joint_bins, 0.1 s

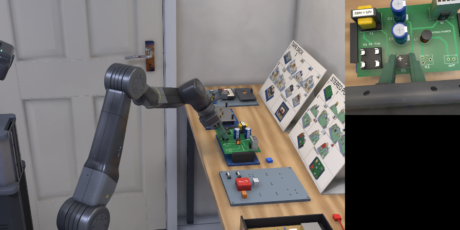R joints -53 41 69 -34 53 -110, 572 444 863, 56 0 -83, 0 -100 0, 21. Torso joints 249. Base. Camera 201 -1219 1728, 9 90 -42, 99 -11 -1

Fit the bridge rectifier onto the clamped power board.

128 128 128 128 128 128 74 128 128 128 128
